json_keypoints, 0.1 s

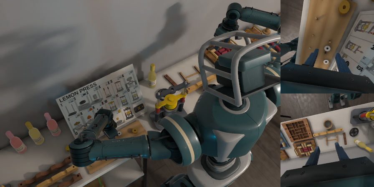R 398 -340 330, 3 4 -100, -2 100 4, 50. L 381 342 62, 0 0 -100, 99 11 0, 56. Base. Camera -243 536 1321, 50 -30 -81, -53 -85 -1
{"right": {"points": [394.3, -344.6, 449.5, 398.6, -374.6, 328.3, 396.9, -304.8, 331.1]}, "left": {"points": [380.9, 342.4, 182.5, 418.6, 346.4, 62.4, 342.8, 338.4, 62.5]}, "base": [0.0, 0.0, 0.000]}

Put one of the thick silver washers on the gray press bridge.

{"right": {"points": [399.6, -360.1, 451.7, 396.9, -394.1, 331.4, 402.5, -324.5, 331.9]}, "left": {"points": [381.2, 342.3, 183.1, 419.1, 346.4, 63.1, 343.3, 338.2, 63.1]}, "base": [-0.1, 0.1, 0.000]}
